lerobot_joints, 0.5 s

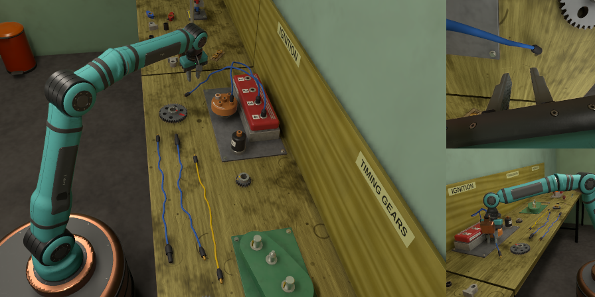R joints -39 20 77 10 75 -73, 678 551 934, -1 21 -98, -94 -34 -6, 31. Camera 513 -836 1884, 16 69 -71, 98 -19 3
{"j1.pos": -39.2, "j2.pos": 20.0, "j3.pos": 77.4, "j4.pos": 9.8, "j5.pos": 75.3, "j6.pos": -72.7, "grip.pos": 28}

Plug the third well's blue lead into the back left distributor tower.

{"j1.pos": -40.1, "j2.pos": 18.0, "j3.pos": 82.2, "j4.pos": 8.3, "j5.pos": 71.4, "j6.pos": -95.6, "grip.pos": 28}
